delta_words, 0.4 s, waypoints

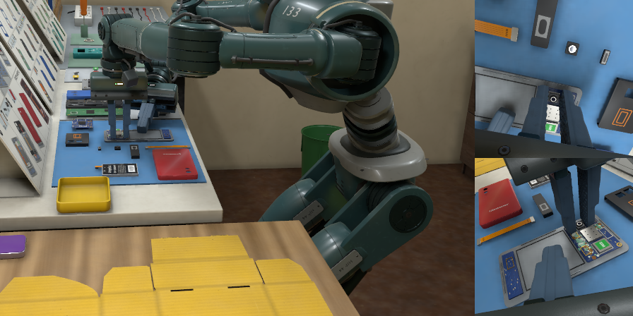R -178 469 1452, -9 44 -90, -100 -1 10, 0. L -219 467 1404, 1 100 0, -98 1 -19, 14. Base. Camera 487, 2 34 94, 100 -5 0

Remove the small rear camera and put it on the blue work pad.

R down 14 away 2 tipaway 2 tipright 1 L left 1 down 2 tipaway 0 B500500500
